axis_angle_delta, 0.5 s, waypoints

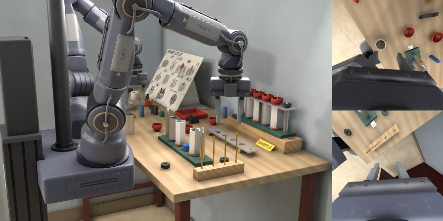R 391 -330 207, 0 0 -100, 88 -48 0, 49. L 299 231 142, 0 -1 -100, 88 -48 1, 55. Base. Camera -245 -1334 549, 39 89 -26, 92 -40 0

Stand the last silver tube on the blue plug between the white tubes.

right position: 0.1 -0.1 -0.1; rotation: -1.00 -0.05 -0.07 0.1
left position: -1.6 2.5 -3.3; rotation: 0.98 0.20 0.03 0.4
